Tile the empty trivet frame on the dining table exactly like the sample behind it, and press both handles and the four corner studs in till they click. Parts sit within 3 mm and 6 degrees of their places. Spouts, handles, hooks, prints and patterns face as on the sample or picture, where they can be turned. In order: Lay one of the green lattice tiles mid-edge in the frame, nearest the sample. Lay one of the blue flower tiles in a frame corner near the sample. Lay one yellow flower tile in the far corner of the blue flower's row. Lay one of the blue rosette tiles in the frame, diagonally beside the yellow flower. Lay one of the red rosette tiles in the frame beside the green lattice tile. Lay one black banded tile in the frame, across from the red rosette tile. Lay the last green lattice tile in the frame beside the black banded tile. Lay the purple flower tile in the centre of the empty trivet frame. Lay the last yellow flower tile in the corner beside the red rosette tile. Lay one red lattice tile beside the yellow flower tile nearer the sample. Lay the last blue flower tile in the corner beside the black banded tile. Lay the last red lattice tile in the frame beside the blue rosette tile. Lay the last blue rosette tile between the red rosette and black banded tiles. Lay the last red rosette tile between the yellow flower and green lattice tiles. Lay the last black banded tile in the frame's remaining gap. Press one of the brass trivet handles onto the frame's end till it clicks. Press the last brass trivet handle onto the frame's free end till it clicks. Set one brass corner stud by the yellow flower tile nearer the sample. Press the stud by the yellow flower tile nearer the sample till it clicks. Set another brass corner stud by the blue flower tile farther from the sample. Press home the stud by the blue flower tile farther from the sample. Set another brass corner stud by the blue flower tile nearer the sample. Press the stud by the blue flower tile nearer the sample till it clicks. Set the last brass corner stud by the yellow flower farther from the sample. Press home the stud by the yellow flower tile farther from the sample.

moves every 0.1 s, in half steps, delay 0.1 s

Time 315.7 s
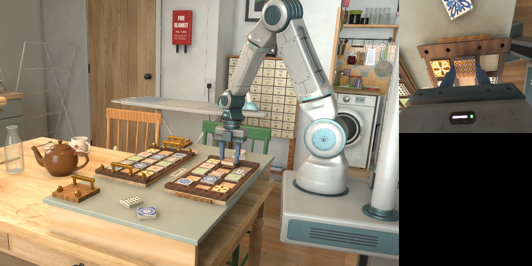C513 R529602570500600501591500459047e557472528

R502510499
R500504500500500500510
R500502500500500500504
hold
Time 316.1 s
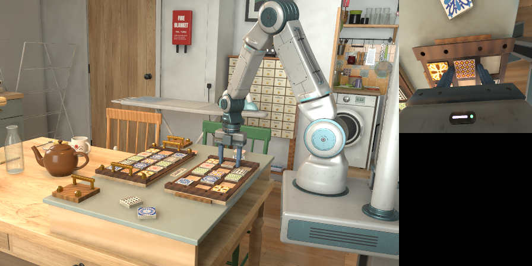C513 R529604570500600501591500459056e556473528

R500500500
hold
hold
R500486500
R502474503500498500500
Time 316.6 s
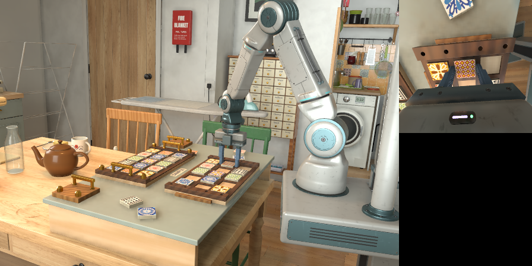C513 R529604570500600501591500459051e556472528

R510474523500492500500
R519482546500484500500
R526490568498478501500
R533496581498476501513
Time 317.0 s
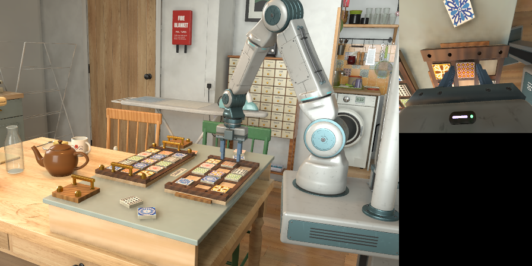C513 R531599577500600501594500467051e560472531

R536502588500476500500
R535506587500476500500
R528508571500478500500
R522510556500480500500
